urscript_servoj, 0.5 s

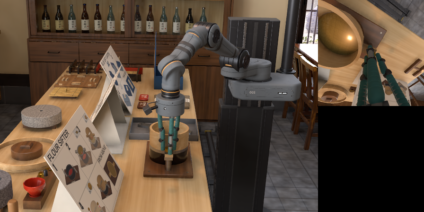R joints 47 -13 54 66 -21 72 147, 551 -382 103, -2 0 -100, 35 94 -1, 32. Torso joints 768. Base. Camera 2037 -394 772, -95 -2 -32, -3 100 2
servoj([0.8201, -0.2189, 0.9501, 1.1443, -0.3614, 1.2552, 2.5600])
rq_move(192)
set_torso([0.768])
set_base([0.000, 0.000, 0.0000])

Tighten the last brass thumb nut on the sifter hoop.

servoj([0.8984, -0.3322, 1.0010, 1.0390, -0.4140, 1.3560, 1.3800])
rq_move(185)
set_torso([0.769])
set_base([0.000, 0.000, -0.0001])
